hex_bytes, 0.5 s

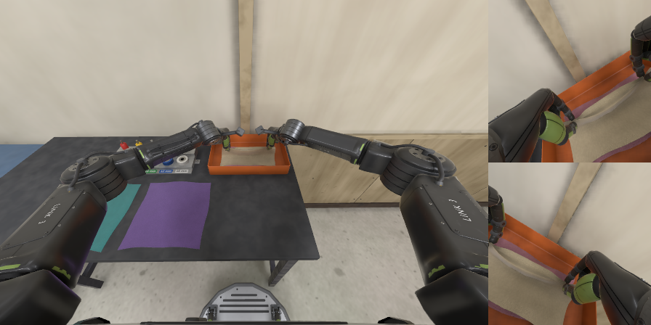R 110 479 562, -15 98 14, -2 -15 99, 0, tips 15 39 124, 16 54 125, 7 44 67, -10 41 60, -22 40 55. L -71 482 557, 15 98 14, -1 14 -99, 0, tips 15 -37 122, 17 -54 123, 6 -45 63, -10 -43 56, -22 -42 51. Base. Head 0 46. Camera 1393, 0 72 69, 100 0 0

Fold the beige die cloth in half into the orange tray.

7D092F939800800800FFF8008008008008008008008008008008008008008008007D26D293E7F581A7FDFFF800800800800800800800800800800800800800800800800800800800800
